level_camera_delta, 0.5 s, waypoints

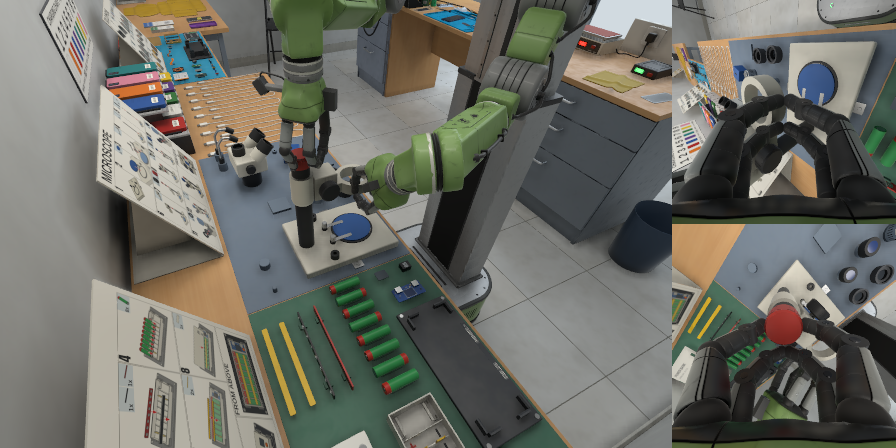R -50 360 539, 0 100 1, 34 -1 94, 32, tips 19 -24 146, 18 24 146, -18 6 145, -18 -3 146. L 58 443 549, -30 71 64, 30 71 -64, 0, tips 19 6 146, 18 -7 146, -18 -7 146, -18 6 146. Base. Camera 614, 0 70 72, 100 0 0

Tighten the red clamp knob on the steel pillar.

R485500488500625501485t500527488i500461481m500465476r500536473 L500500500t500497499i500503498m500503498r500497499 B500500500
